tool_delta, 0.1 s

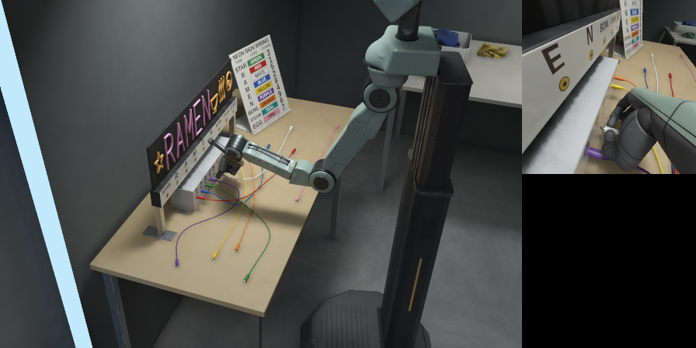R -166 1408 1930, -47 88 -2, 38 22 90, 0, tips 20 45 128, 25 69 131, 8 54 76, -14 52 67. Base. Camera 2305, 0 59 81, 100 0 0

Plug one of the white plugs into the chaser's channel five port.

R505499503501499499500t501505497i501495497m500500500r500500500
